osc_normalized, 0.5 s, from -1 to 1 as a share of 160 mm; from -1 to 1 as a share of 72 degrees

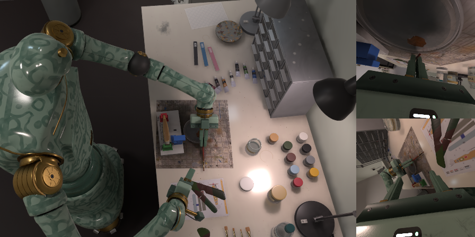R 513 -188 145, 35 71 -61, -28 -55 -79, 70. L 595 -1 25, -4 -74 -67, 100 -5 0, 4. Base. Camera 422 -522 1354, 5 43 -90, 100 -6 3

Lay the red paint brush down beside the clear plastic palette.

[0.000, 0.000, 0.000, 0.000, 0.000, 0.000, -0.28, 0.000, -0.007, -0.032, 0.000, 0.000, 0.000, 1.00, 0.000, 0.000, 0.000]
